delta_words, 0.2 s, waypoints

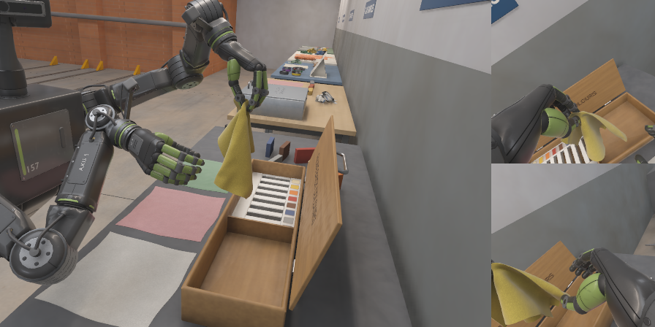R -85 276 648, 93 34 16, 20 -10 -97, 47, tips 15 16 124, 21 78 126, 4 77 125, -13 78 121, -28 80 109. L 12 173 722, 5 98 -20, -94 11 32, 0, tips 16 -45 122, 22 -58 126, 4 -55 124, -12 -52 122, -28 -54 109. Base. Camera 1357, 3 39 92, 100 -7 0

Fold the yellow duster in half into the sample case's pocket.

R right 5 down 2 away 2 tipaway 0 open 1t500500500i500500500m500500500r500501500l500500500 L right 0 tipaway 0 open 1t500490496i498509496m500500500r500499500l500499500 B500500500
